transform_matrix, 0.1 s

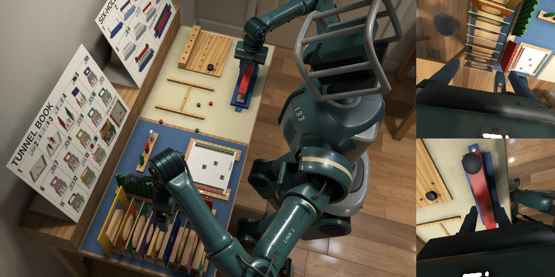R 305 -302 889, 0 1 -100, -100 2 0, 38. L 384 372 1084, -1 0 -100, 0 -100 0, 110. Base. Camera 223 770 2067, 11 -53 -84, -97 -26 4
right matrix: -0.017 -1.000 0.002 0.305 -1.000 0.017 0.010 -0.302 -0.010 -0.002 -1.000 0.889; gripper: 0.038
left matrix: 1.000 -0.001 -0.013 0.384 -0.001 -1.000 0.000 0.372 -0.013 0.000 -1.000 1.084; gripper: 0.110
base: 0.000 0.000 0.000

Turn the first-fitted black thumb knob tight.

right matrix: -0.109 -0.994 0.003 0.305 -0.994 0.109 0.009 -0.321 -0.009 -0.002 -1.000 0.926
left matrix: 1.000 -0.001 -0.013 0.385 -0.001 -1.000 0.000 0.372 -0.013 0.000 -1.000 1.083
